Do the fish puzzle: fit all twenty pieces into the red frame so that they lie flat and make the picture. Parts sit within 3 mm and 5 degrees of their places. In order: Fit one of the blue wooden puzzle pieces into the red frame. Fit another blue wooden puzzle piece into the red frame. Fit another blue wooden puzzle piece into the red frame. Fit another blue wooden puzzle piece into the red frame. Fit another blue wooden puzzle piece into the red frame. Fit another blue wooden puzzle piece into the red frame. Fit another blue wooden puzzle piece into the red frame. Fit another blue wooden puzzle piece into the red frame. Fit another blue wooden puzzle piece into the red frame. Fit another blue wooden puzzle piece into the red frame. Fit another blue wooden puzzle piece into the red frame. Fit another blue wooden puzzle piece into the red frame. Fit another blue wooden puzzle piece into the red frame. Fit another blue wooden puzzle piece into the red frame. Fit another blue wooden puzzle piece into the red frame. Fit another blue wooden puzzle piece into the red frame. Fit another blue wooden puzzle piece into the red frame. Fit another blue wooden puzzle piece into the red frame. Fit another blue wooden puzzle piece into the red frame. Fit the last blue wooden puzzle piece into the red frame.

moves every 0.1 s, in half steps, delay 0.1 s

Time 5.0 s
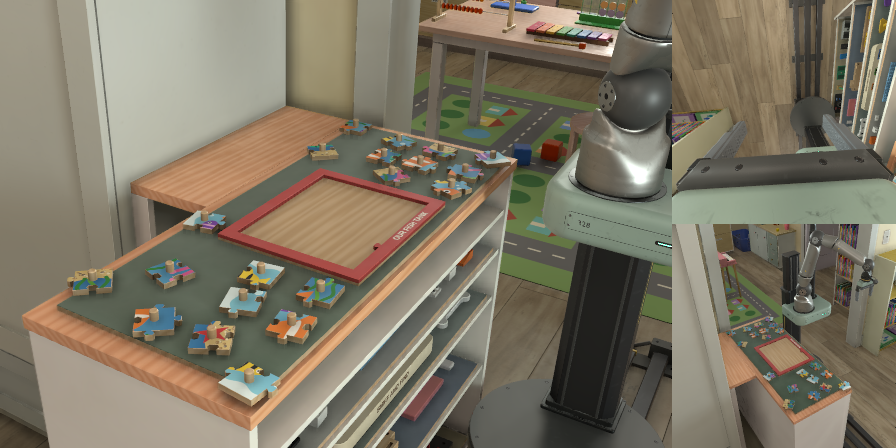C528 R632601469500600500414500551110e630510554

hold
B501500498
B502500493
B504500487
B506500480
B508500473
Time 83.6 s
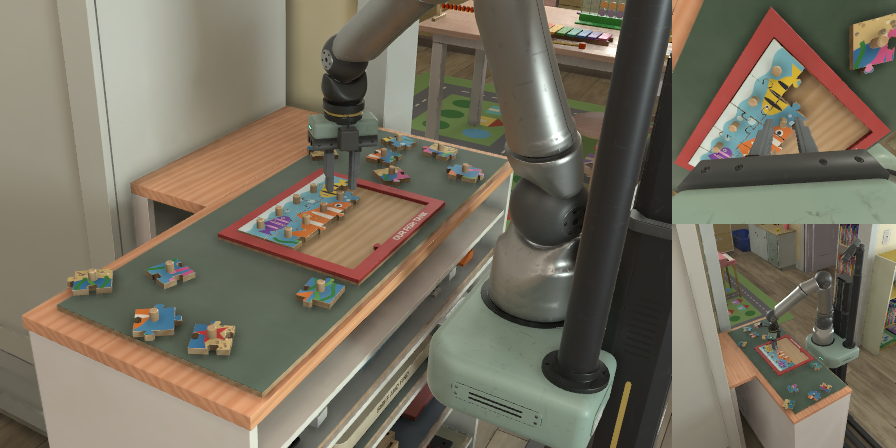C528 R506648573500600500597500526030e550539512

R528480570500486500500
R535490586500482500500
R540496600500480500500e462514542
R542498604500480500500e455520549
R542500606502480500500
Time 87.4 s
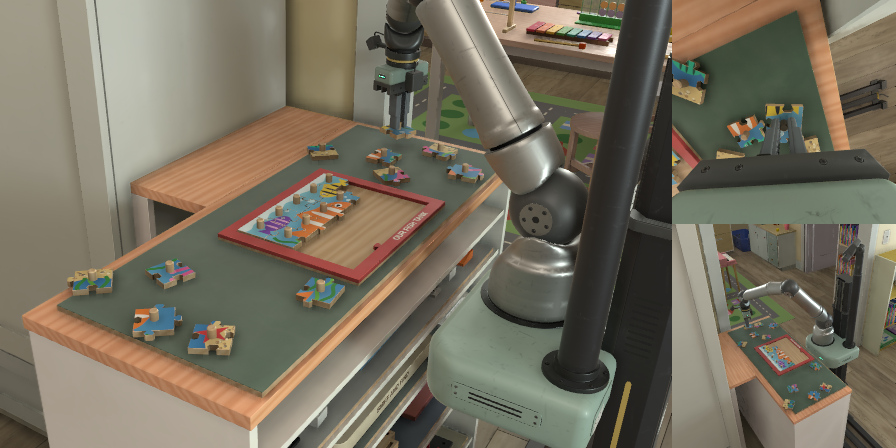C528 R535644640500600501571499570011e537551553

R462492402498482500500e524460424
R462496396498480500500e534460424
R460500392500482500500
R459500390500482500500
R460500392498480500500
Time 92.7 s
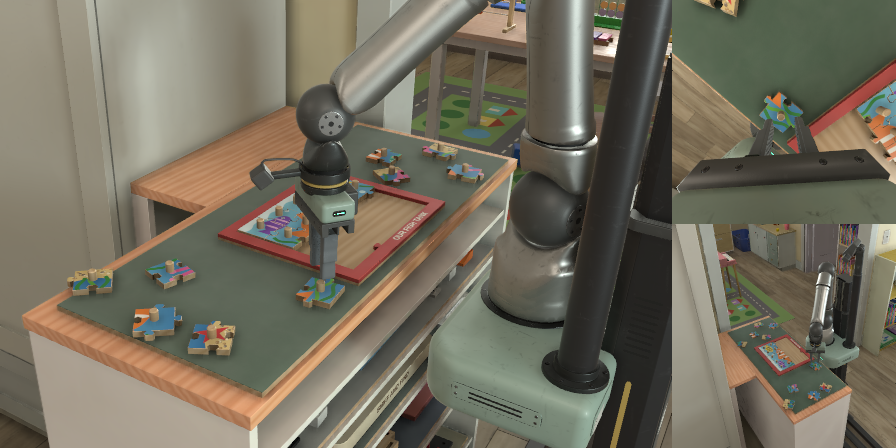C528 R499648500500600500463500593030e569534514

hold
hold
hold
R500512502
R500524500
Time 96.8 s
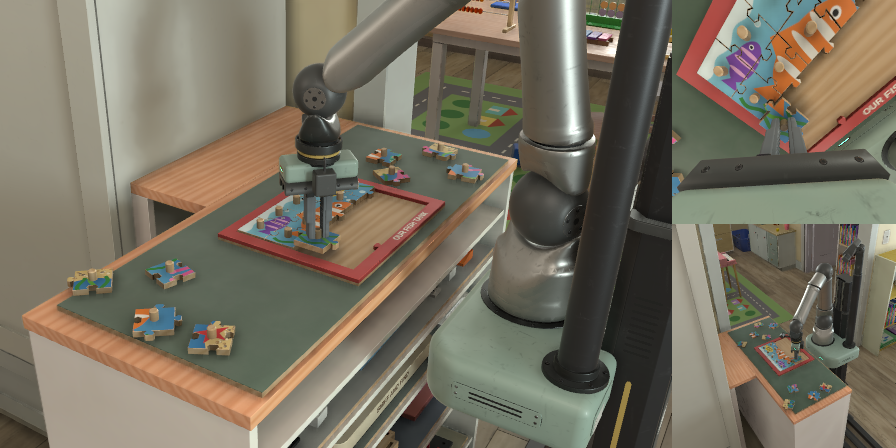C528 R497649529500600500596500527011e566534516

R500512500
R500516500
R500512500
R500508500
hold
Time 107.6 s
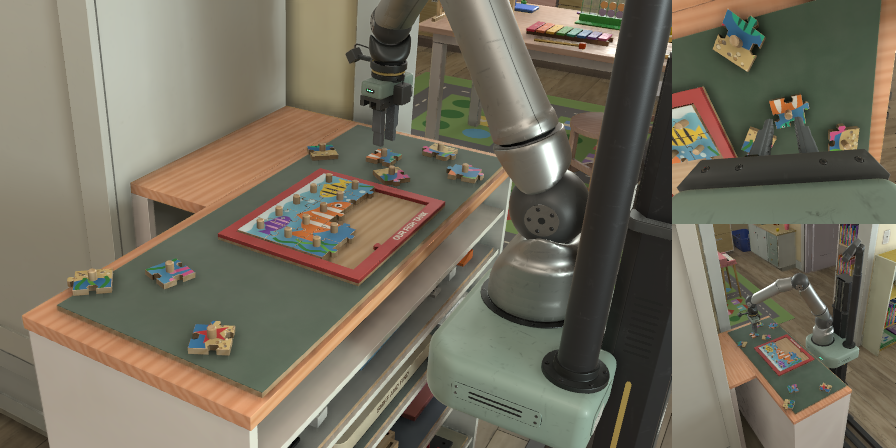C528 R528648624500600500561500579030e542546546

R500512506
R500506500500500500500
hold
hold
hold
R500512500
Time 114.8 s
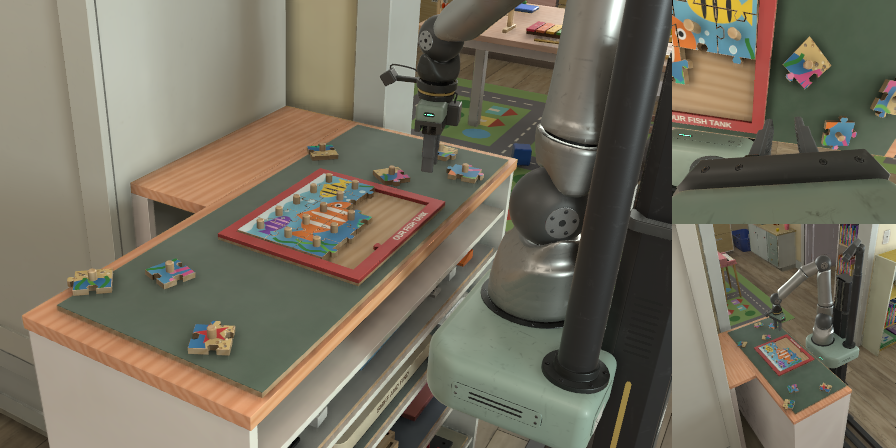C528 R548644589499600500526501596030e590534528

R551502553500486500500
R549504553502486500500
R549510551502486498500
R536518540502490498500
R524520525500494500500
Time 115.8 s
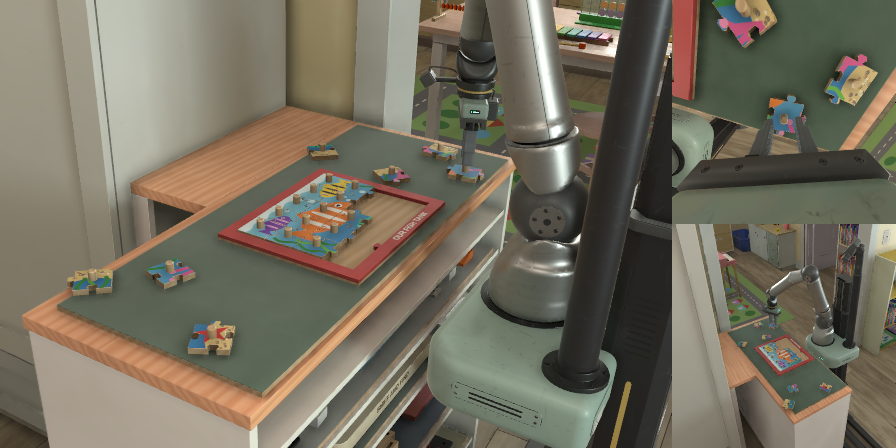C528 R566649608500600500510500600030e558537535

R498512500
R498524500
R500522500
R500514500
hold
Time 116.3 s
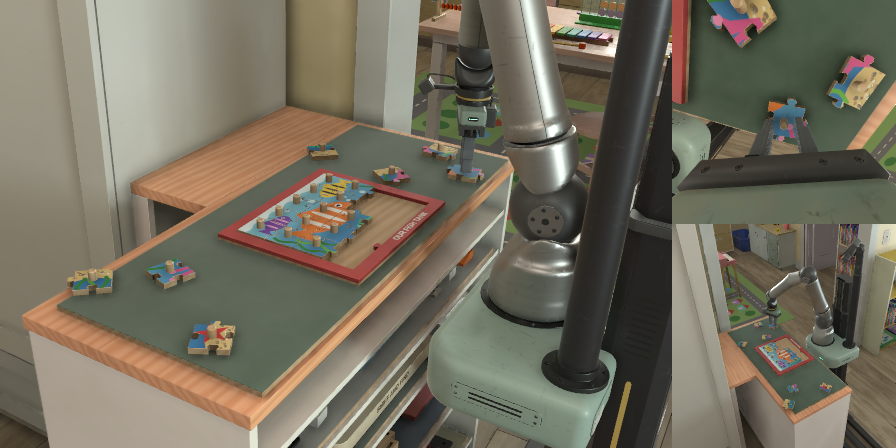C528 R566653608500600500510500600030e556538537

hold
R500500500500500500470
hold
hold
hold
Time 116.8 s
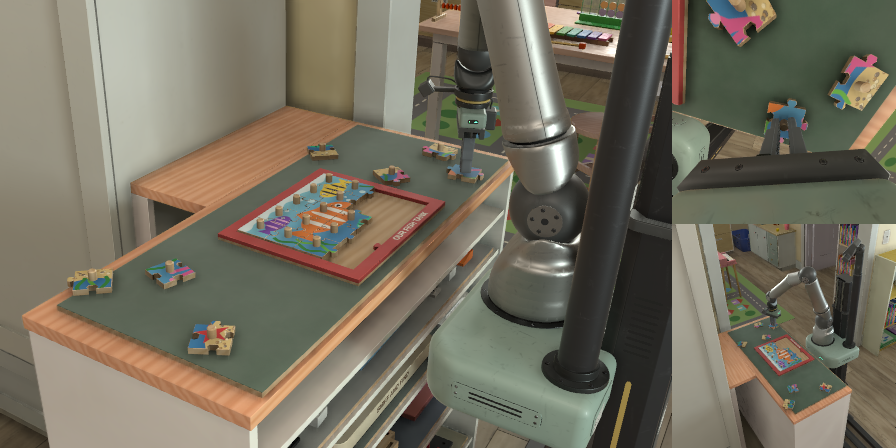C528 R566654608500600500510500600011e555539538

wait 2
R500482498
R496464496
R485456487e538484462
R470456476500502500500e562482456
R453466457500504500500e608480463
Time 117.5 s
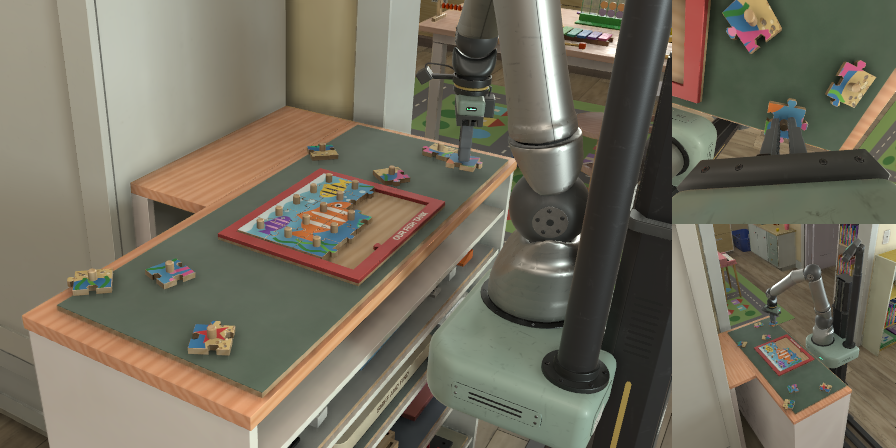C528 R563646606500600500510500599011e561536532

R440480441498506500500e641486486
R428492432498506500500
R420498429500508500500
R415500425500508500500
R417500425500508502500
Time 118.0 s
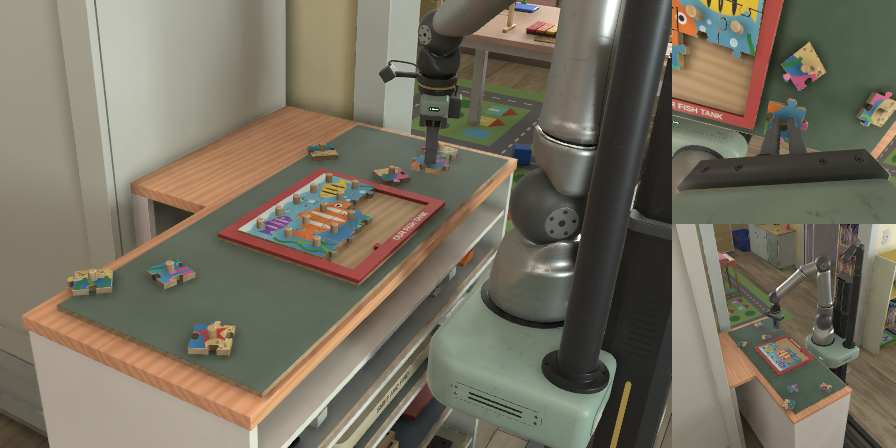C528 R544642589501600500516499599011e589534528

R417500423498508502500
R419500425498508500500
R426506434498506500500
R439512446498506502500
R458518460
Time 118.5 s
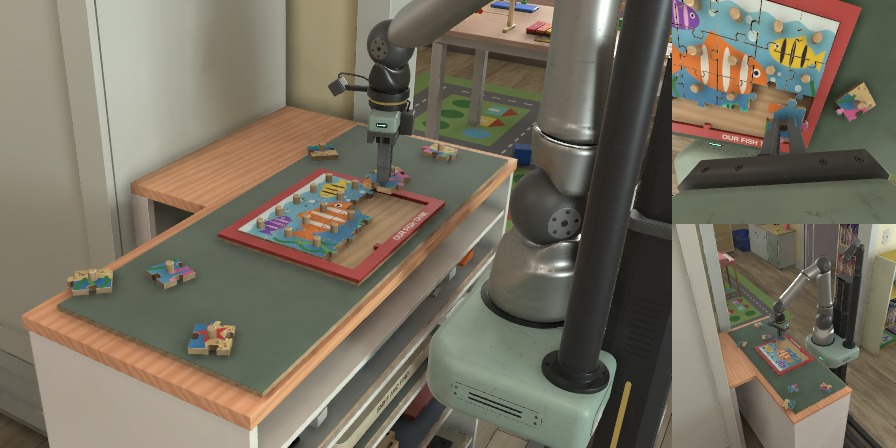C528 R523643569500600500522500598011e585533526

R474520475500504500500
R485520489
R494518496
R500514500
R500508500
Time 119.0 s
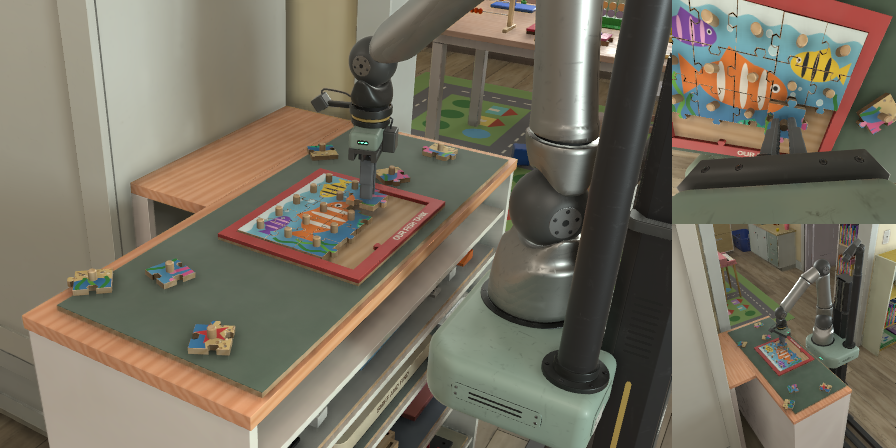C528 R517648564500600500524500597011e576533524

hold
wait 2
R500502500
R502506500
R502512500
R500516500
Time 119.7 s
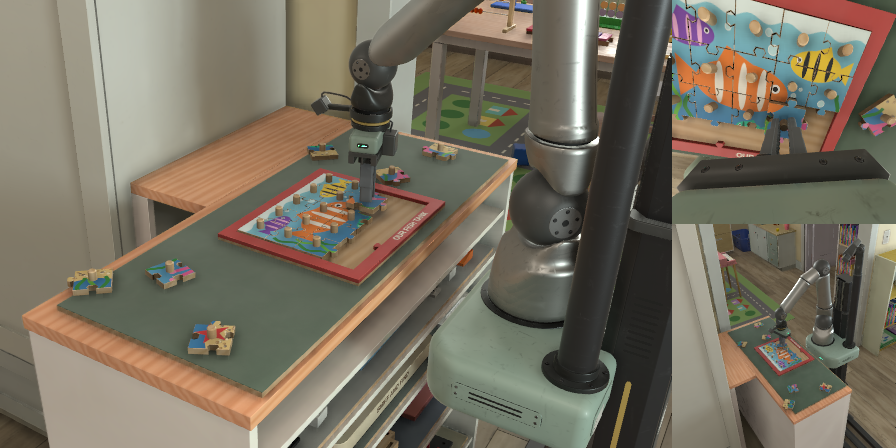C528 R517650564500600500524500597011e574533524

R498514500
R500508500
R500504500
hold
hold
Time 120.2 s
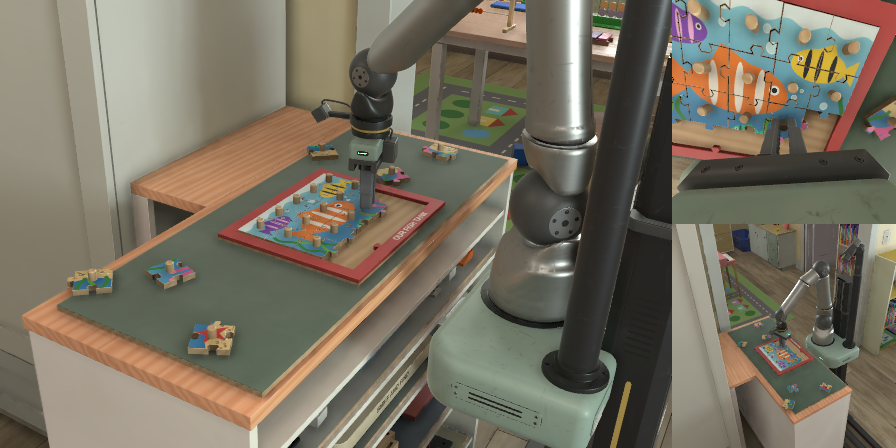C528 R517652564500600500524500597011e571534524

R500500500500500500519
hold
hold
hold
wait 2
R498484498
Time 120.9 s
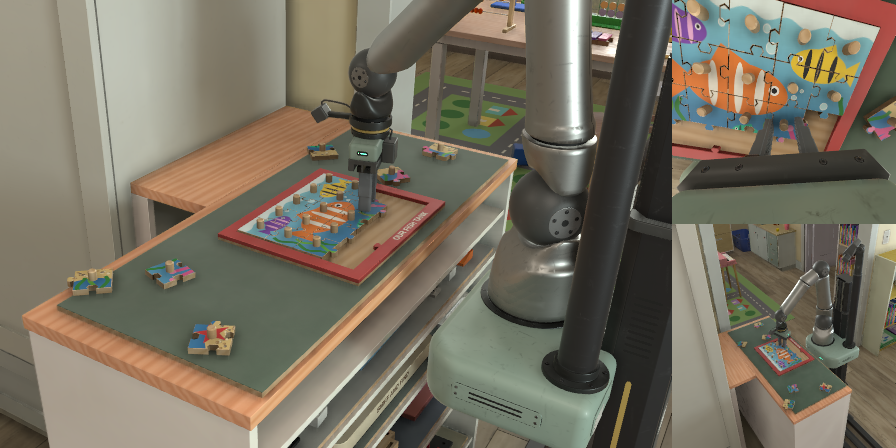C528 R517652564500600500524500597030e571534524

R492468494500496500500
R477464483500490500500
R460470470500486500500
R441480455500480500500
R427490444500472500500
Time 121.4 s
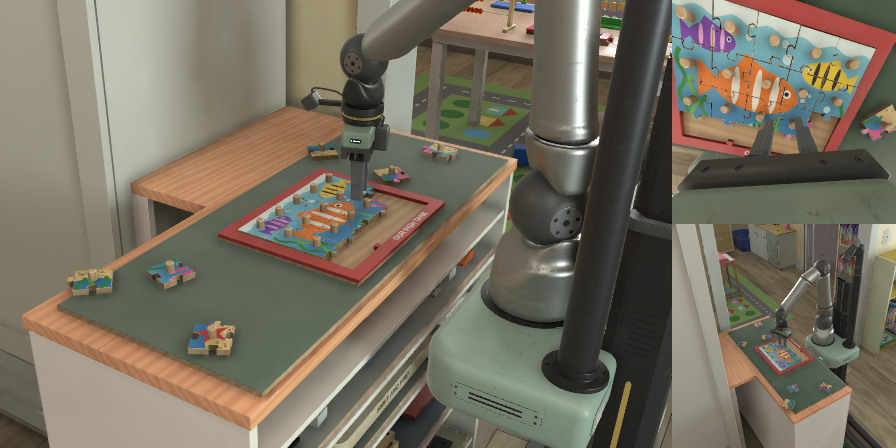C528 R511645559500600500516500599030e573533523

R416496437500470500500
R412500435498470500500
R410502433498470500500e432514462
R410500433500470502500
R410500431500470502500
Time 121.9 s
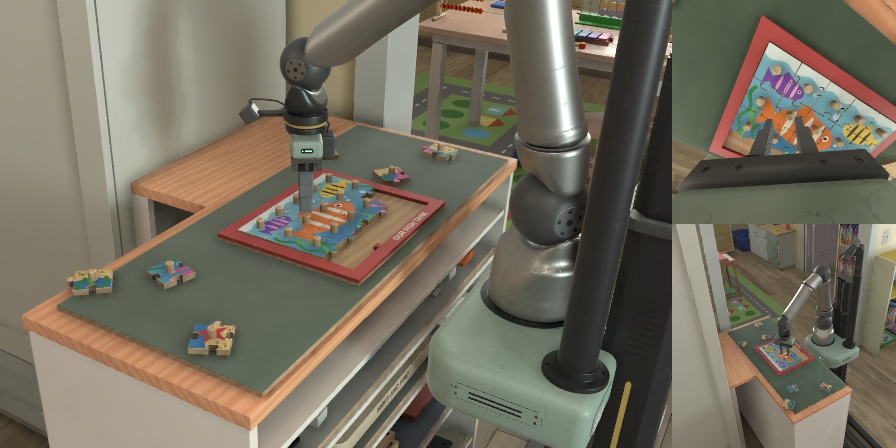C528 R489644544501600500490500600030e559536517

R410500433500470500500
R410500433500470502500
R410500433498470502500
R410502435498470500500
R412504435500472500500e436538468
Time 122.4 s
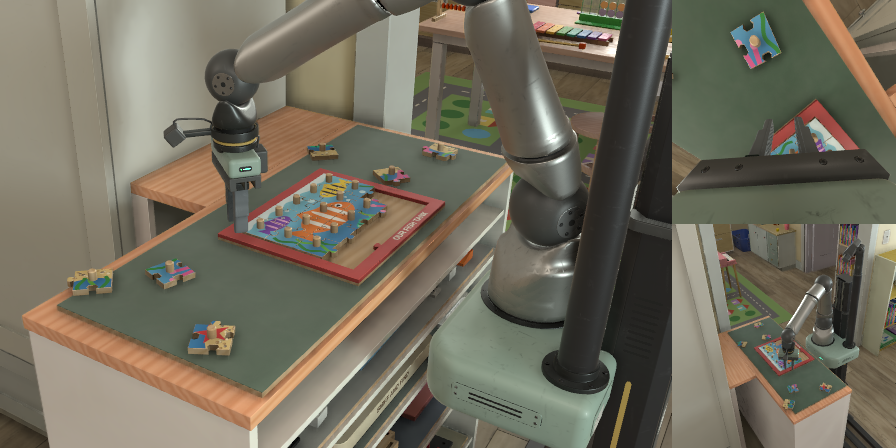C528 R464644525500600500462500592030e541543508

R424506442500476502500e446536471
R437510452500480502500
R456516471500488502500
R475520481500494500500
R487518491
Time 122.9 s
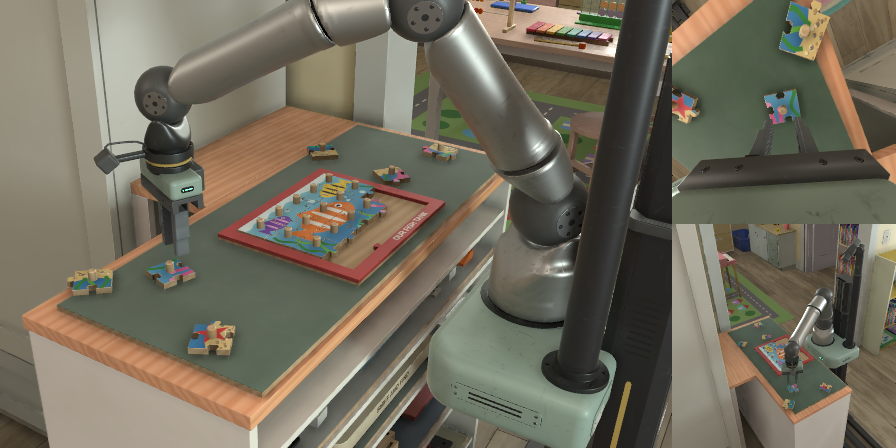C528 R444647510500600500443500582030e526553501

R496512496
R500506500
hold
hold
hold
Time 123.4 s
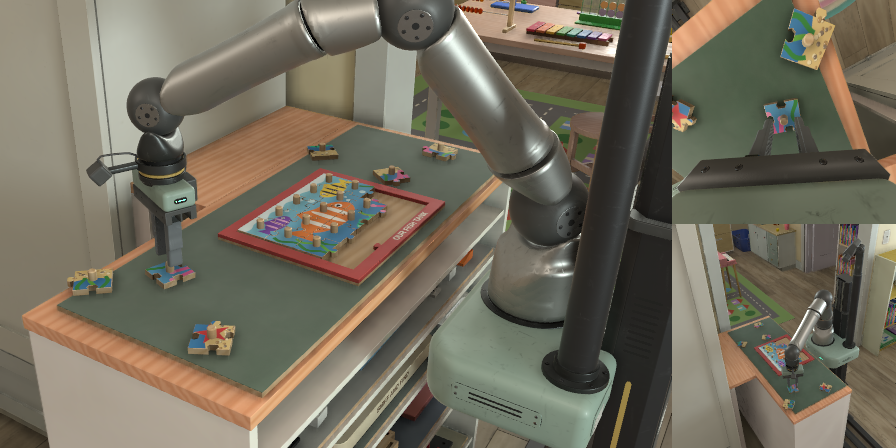C528 R443649510500600500443500582030e525554501

R500512500
R500522500
R500522500
R500514500
hold
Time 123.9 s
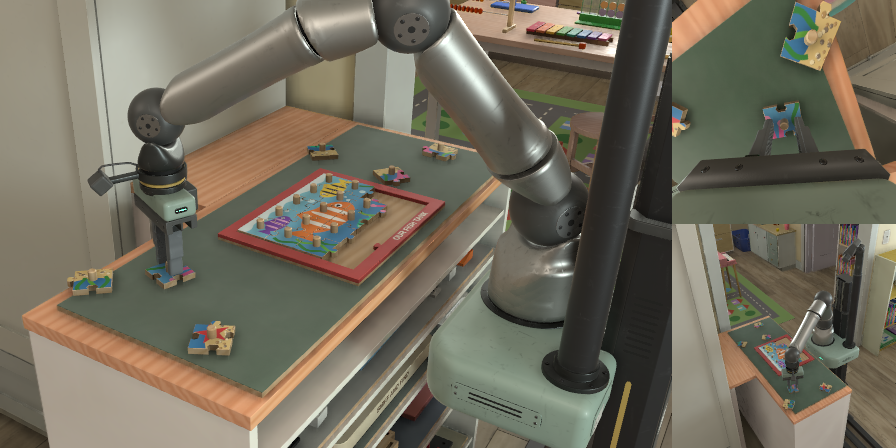C528 R443653510500600500442500582030e524555501

hold
R500500502498500502470
hold
R500500500500500500500
hold
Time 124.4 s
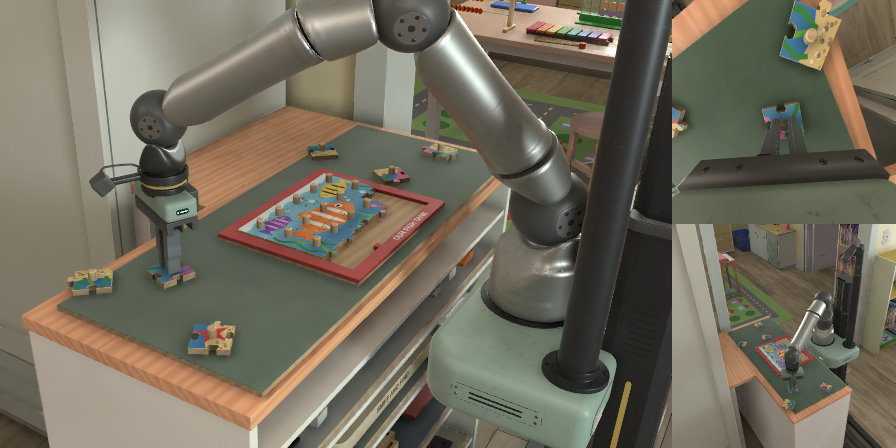C528 R443654510499600499442500582011e524555501

hold
hold
R500482502
R504464504500502500500
R515456513500508500500
R530456524500514500500
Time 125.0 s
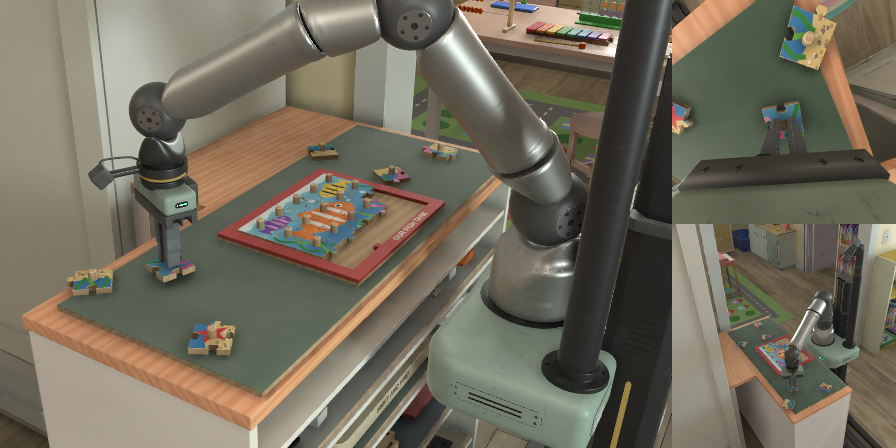C528 R443649510500600500444500583011e527552502

R551466541500524500500
R567480554500530500500e553464515
R578490563500534500500e557464517
R586496569500536498500
R589500573500538498500
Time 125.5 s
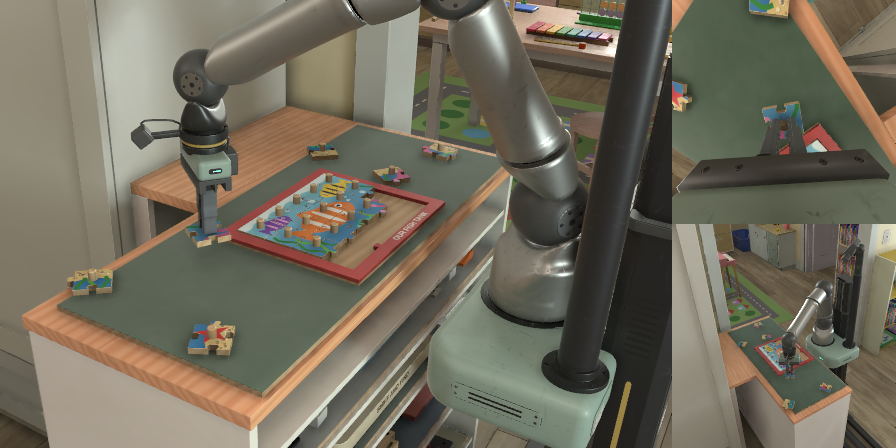C528 R458642522499600500464500593011e539544506

R589500573500538498500
R589500573500538500500
R587500575502538500500
R589500573502538498500
R586500571500538498500
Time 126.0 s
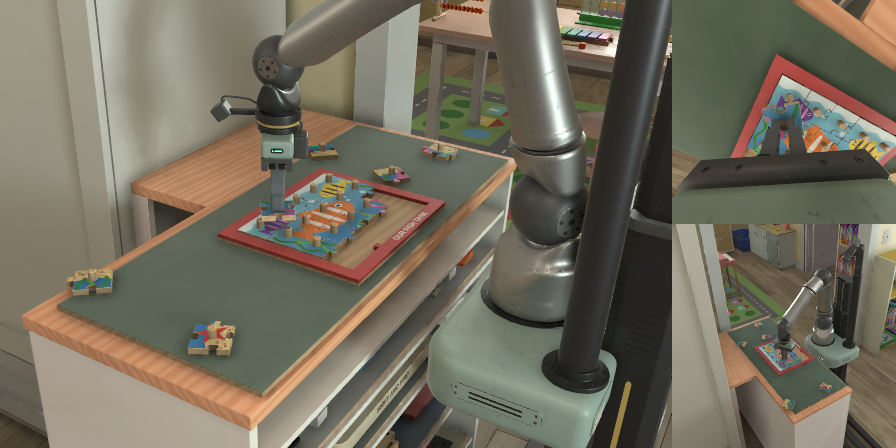C528 R485642545499600500504500600011e559536517

R589500573500538500500
R589500573500538500500
R587498573500538498500
R584500571500536498500
R578506563502534500500
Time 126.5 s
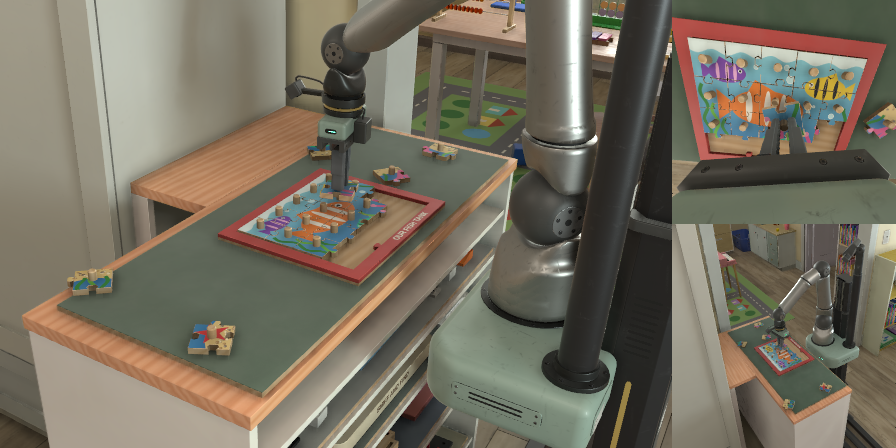C528 R510642565499600500540501592011e575533524

R565510554502532500500
R544516537500524498500
R527522522500516498500
R515520511502508500500
R506518506
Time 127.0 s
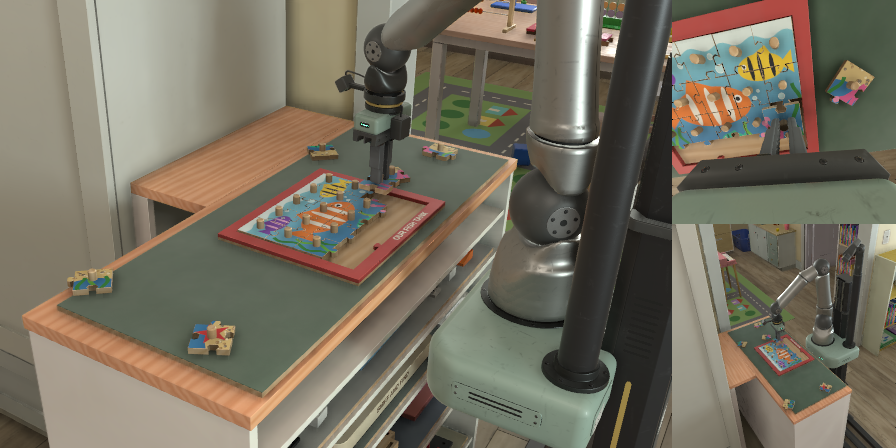C528 R524646575500600500560500580011e576533525

R500514502500502500500
R498508500
hold
hold
hold
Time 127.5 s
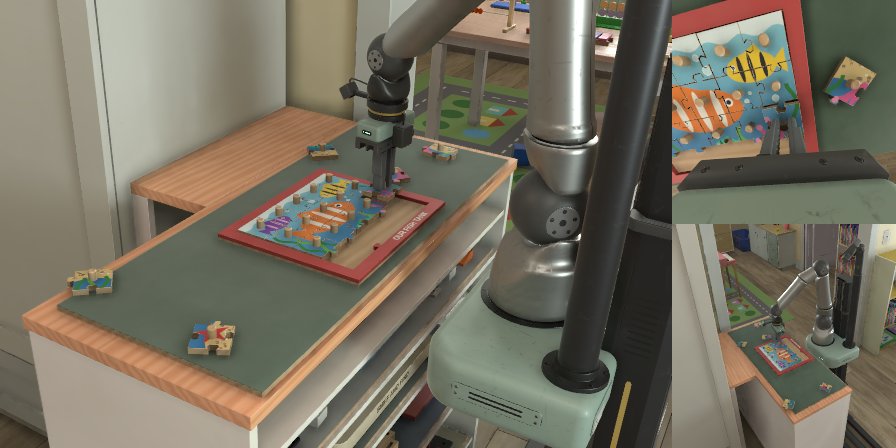C528 R524649576499600500561500579011e574533525

R500502500500498500500
R500506500
R500512500
R500516500
R500514500
R500510500
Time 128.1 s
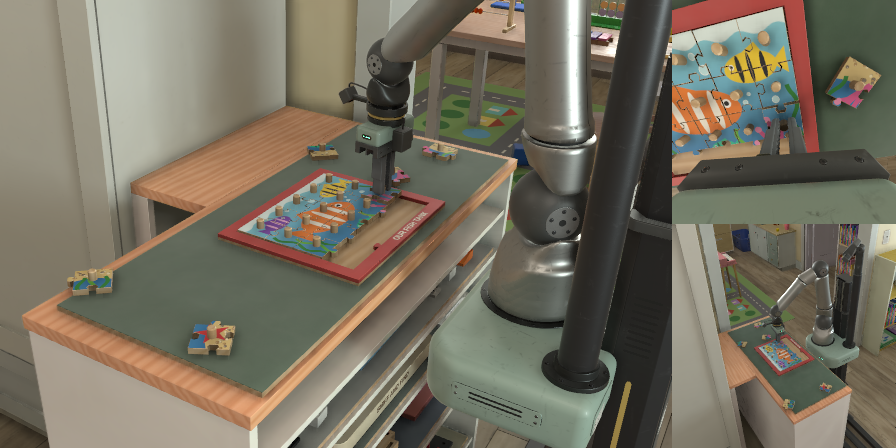C528 R524652576500600500560500580011e570534525

hold
hold
R500500500500500500519
hold
hold
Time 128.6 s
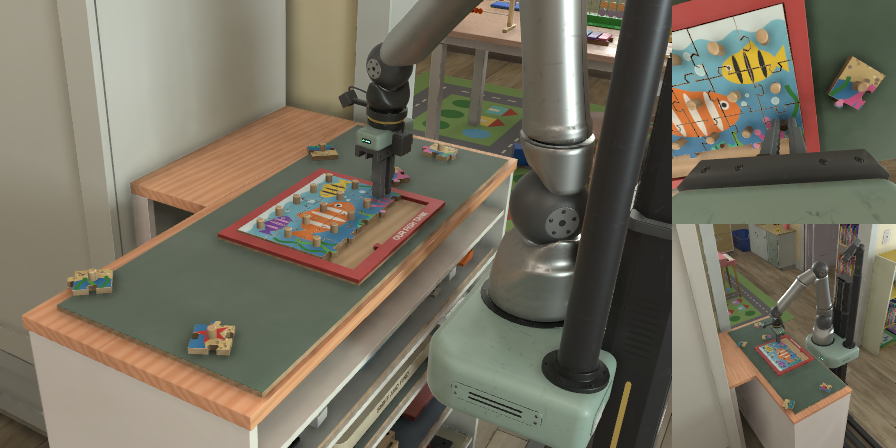C528 R524652576500600500560500580011e569534525

hold
hold
hold
R496484498500498500500
R492468494500496500500
R475464481500490500500
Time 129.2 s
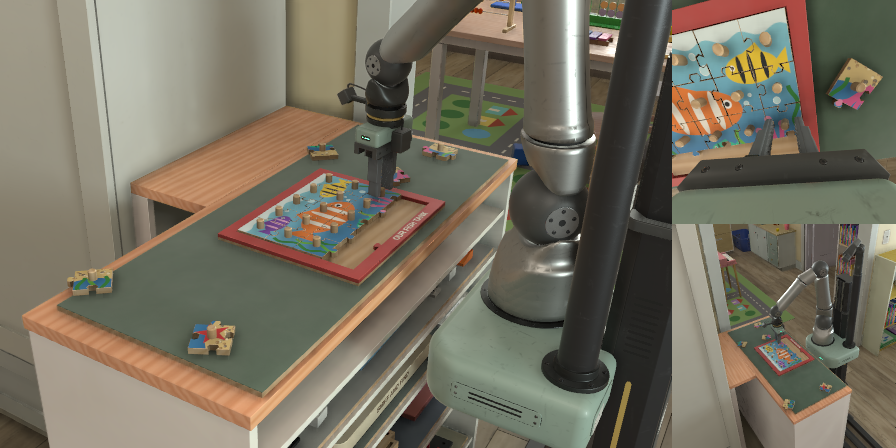C528 R524650576500600500560500580030e571534525

R454468469500484500500
R433480454500476500500
R414490441498470500500
R404496434498468500500e438508472
R400498430500468500500
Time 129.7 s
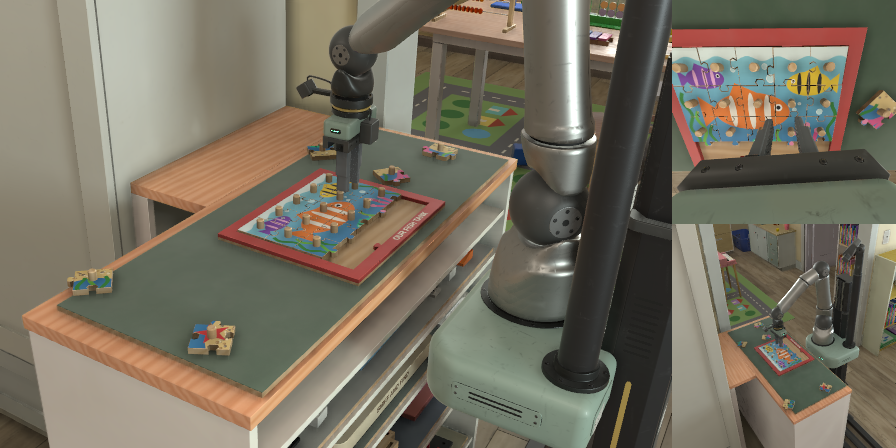C528 R504644562500600500538500592030e566534521

R396500428500468500500
R398502430500468500500
R398500430500466502500
R398500430500466502500
R398500430500468500500
